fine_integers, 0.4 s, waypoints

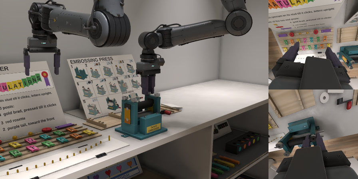R 218 -130 153, 0 0 -100, -7 -100 0, 24. L 400 246 252, 10 0 -99, -29 -96 -3, 94. Base. Camera -635 790 413, 70 -69 -20, -70 -71 1
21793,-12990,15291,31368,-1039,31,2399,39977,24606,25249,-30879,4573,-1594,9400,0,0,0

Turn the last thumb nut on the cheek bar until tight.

21790,-12974,15204,31270,-2679,28,3899,39949,24629,25281,-30876,4574,-1596,9400,-3,12,-1
